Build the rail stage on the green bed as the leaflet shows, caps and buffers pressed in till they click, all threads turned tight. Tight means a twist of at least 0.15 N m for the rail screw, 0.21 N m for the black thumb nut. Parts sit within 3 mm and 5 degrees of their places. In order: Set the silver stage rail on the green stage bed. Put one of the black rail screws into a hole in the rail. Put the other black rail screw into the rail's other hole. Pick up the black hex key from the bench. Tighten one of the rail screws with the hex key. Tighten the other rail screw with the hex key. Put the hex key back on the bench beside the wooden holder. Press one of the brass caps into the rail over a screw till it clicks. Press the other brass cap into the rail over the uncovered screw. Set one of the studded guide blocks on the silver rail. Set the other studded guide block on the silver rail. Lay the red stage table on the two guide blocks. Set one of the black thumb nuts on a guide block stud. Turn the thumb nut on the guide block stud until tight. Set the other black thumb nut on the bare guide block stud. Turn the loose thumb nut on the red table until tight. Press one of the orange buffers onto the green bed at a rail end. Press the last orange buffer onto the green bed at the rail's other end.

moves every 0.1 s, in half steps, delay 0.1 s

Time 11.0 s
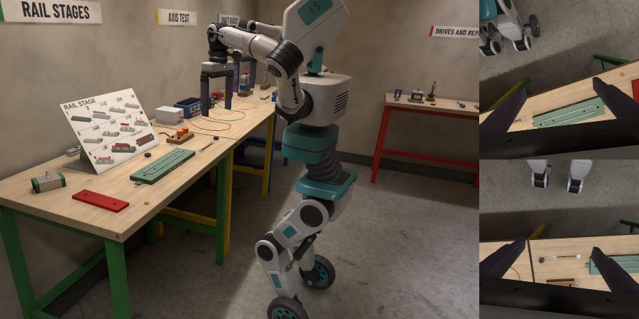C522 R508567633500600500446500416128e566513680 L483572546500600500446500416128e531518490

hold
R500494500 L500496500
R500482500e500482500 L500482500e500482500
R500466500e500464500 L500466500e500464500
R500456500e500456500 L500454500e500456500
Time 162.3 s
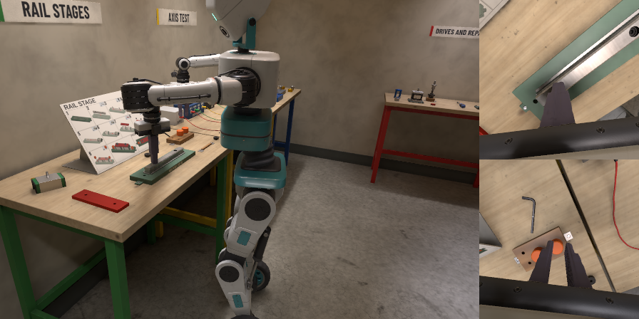C522 R431615684500600500583500556022e501542708 L420631560500600500579500562000e429549487

L500512500
L500486496
L497466477500498500500e508474473
L492454456501496502500
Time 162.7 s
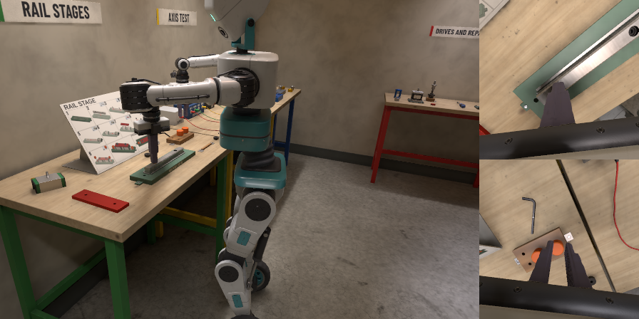C522 R430615684500600500583500556022e501542708 L420629560500600500579500562000e429548487

L487460429500492500500
L483468409500488500500
L481472404500484500500
L483476407500484500500
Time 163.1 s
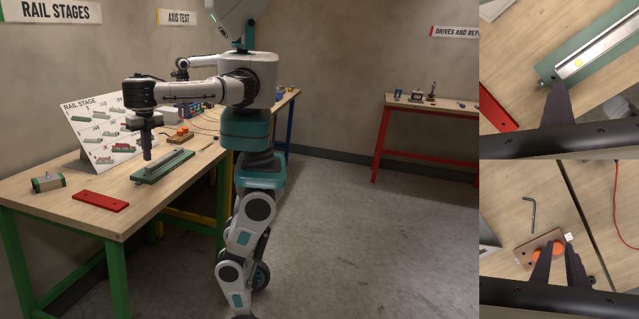C522 R430615684500600500583500556022e501542708 L417621543500600500574500568000e435543473

L487490423499490498500e542488445
L490504446e530494463
L495514472498498501500
L498518490
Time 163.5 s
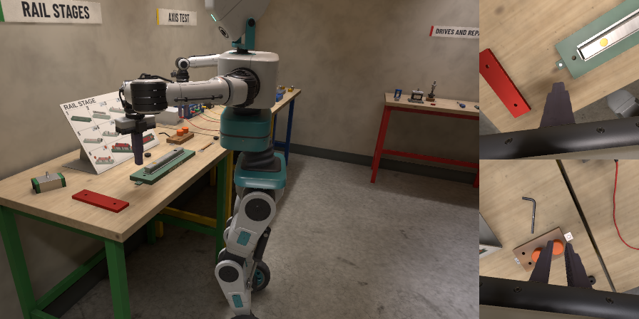C522 R430615684500600500583500556022e501542708 L414619528500600501569499572000e444541460

L499512498
hold
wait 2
B500500499
B500500495
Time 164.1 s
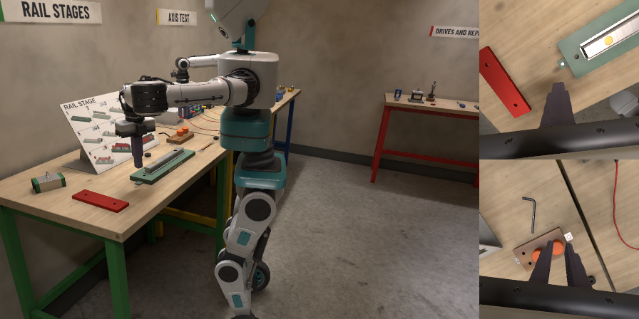C522 R430615684500600500583500556022e501542708 L414621527500600500569500573000e445542460

B500500489
B500500482
B500500477
L499500503 B500500471
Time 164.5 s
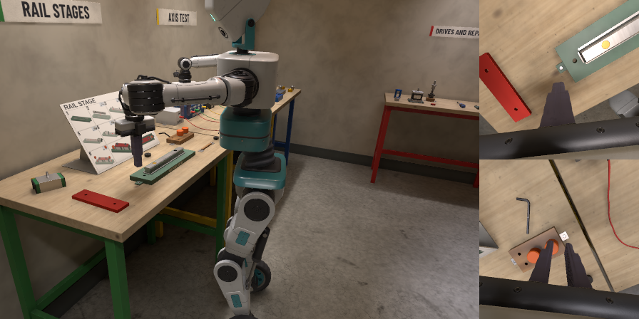C522 R434615687500600500585500553022e506542709 L412621531500600500571500570000e441542462

B500500465
R501500502 B500500460
B500500455
B500500450
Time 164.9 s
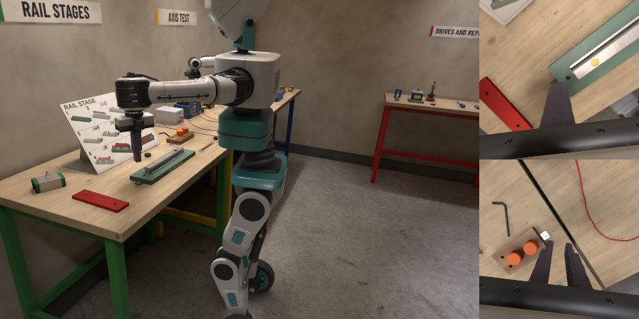C522 R447615695500600500590500544022e520542710 L409621543500600500578500563000e430542471

R502500499 B500500446
B500500442
L501500502 B500500437
R501500502 B500500433
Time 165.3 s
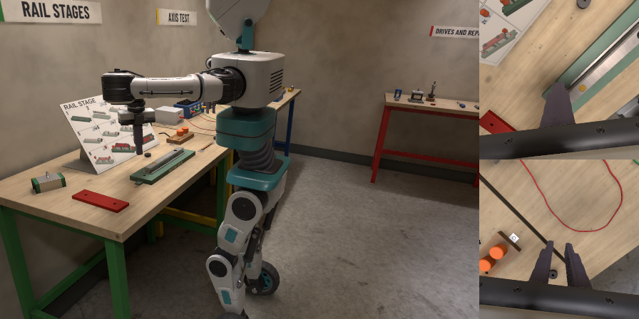C522 R469615706500600500596500528022e544542708 L406621562500600500587500549000e415542488

B500500430
B500500427
B500500424
B500500422
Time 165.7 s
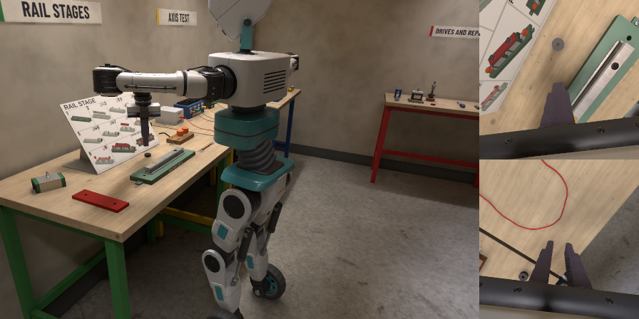C522 R499615714500600500600500507022e573542700 L407621587500600500596500529000e400542513

B500500420
B500500418
B500500417
B500500417
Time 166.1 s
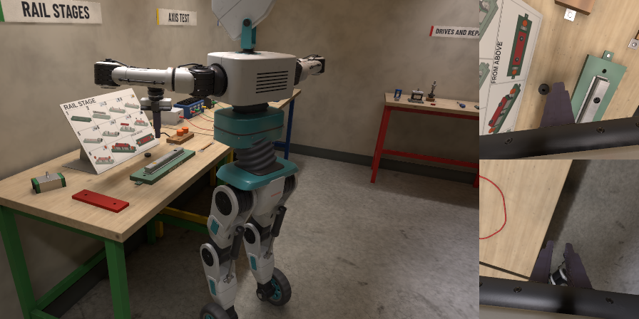C522 R535615715500600500598500482022e603542683 L414621614500600500600500504000e389542544

B500500416
B500500416
B500500417
B500500419
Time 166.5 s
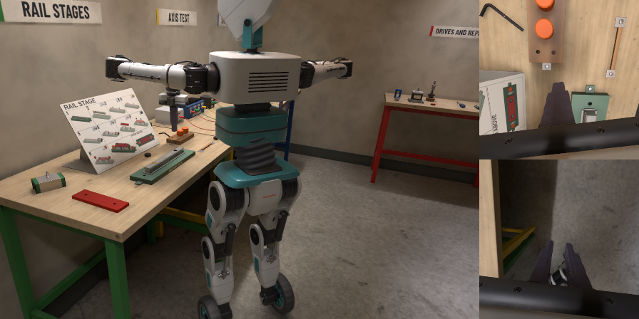C522 R572615706500600500590500457022e629542658 L429621640500600500598500479000e387542579

B500500420
B500500421
B500500423
B500500426
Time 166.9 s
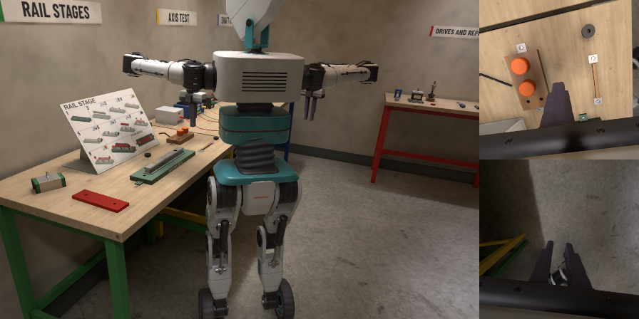C522 R604615689500600500577500436022e647542628 L449621661500600500589500455000e393542612

B500500430
B500500433
B500500437
B500500441
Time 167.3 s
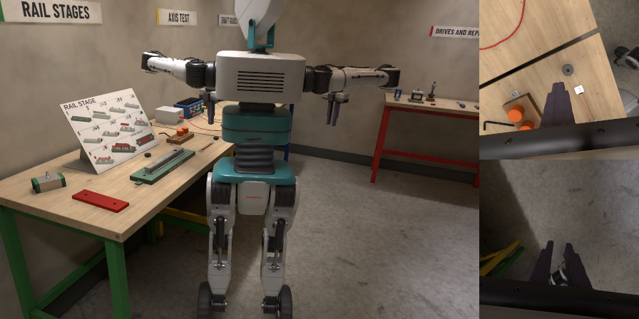C522 R628615668500600500561500421022e657542599 L471621674500600500577500436000e405542639

B500500445
B500500449
B500500454
R498500501 B500500460
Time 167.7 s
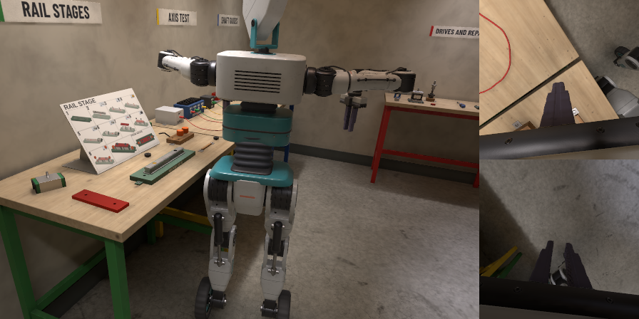C522 R643615648500600500547500411022e660542575 L490621681500600500565500424000e419542658

L498500501 B500500465
B500500470
B500500476
B500500482
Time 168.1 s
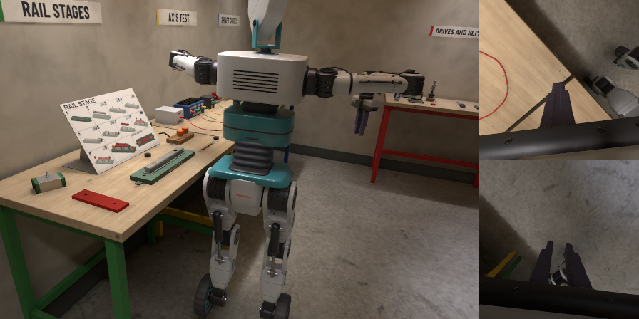C522 R651615634500600500536500407022e659542559 L502621684500600500556500417000e429542669

R499500503 L497500499 B500500488
B500500494
B497500498
B488500500
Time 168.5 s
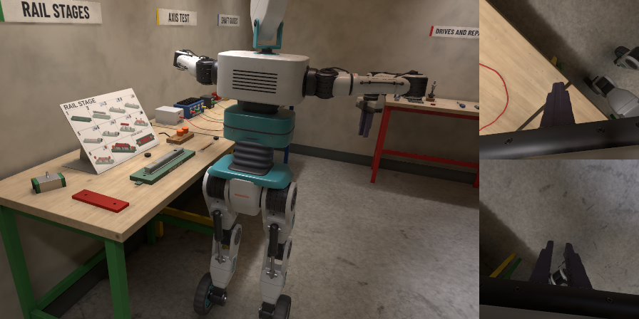C522 R653615629500600500532500405022e659542554 L506621685500600500553500415000e433542672

B476500500
B463500500
B453500500
B445500501
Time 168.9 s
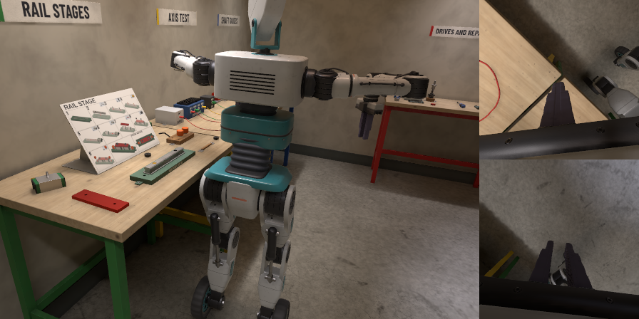C522 R650615620500600500532500405022e655542545 L503622676500600500553500415000e430542663

B440500501
B438500500
B439500500
B442500500
